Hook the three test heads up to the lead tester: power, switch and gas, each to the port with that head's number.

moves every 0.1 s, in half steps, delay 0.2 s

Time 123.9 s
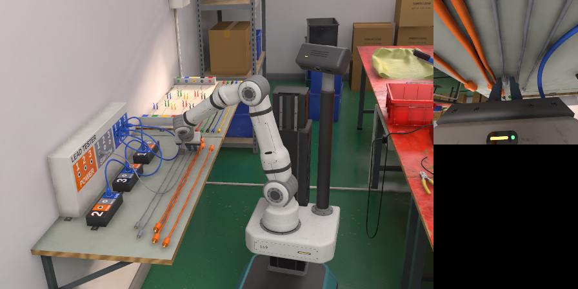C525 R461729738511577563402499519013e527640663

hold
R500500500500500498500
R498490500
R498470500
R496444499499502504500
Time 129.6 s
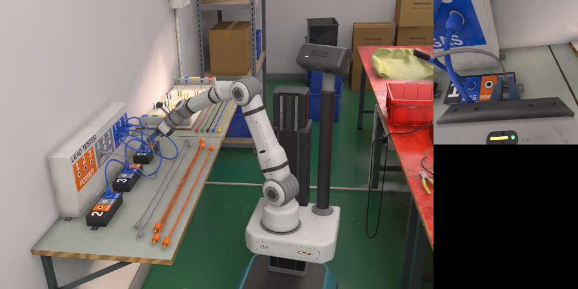C525 R411717744424564514518500598012e520645678

hold
R500490498500500502500
hold
hold
R500498498500500500500
hold
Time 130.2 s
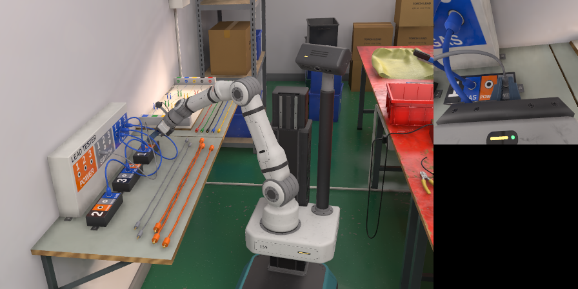C525 R411717744425565514518500598012e520645678

hold
hold
R500500500500500500500
hold
hold
hold
R500500500500500500510
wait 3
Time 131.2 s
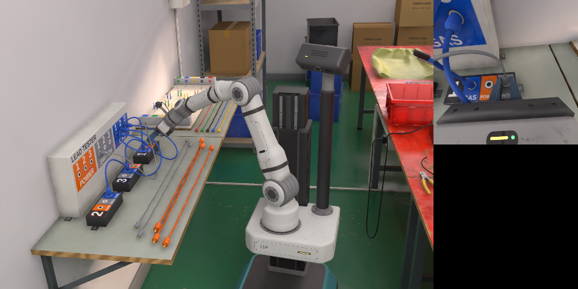C525 R411717744425565514518500598020e520645678

R500500498
R513488496500500502500
R529468494
R555452493498508502500
R575448496494522497500
R577456498491536493500
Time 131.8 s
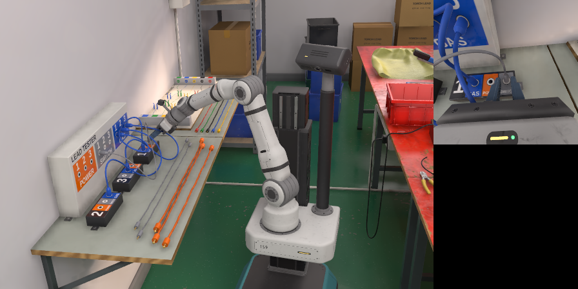C525 R415713743425564514518500598022e522644677

R562468502487548490500
R548480502485554490500
R544484504485556490500
R542486505485556490500
R541488507485560488500
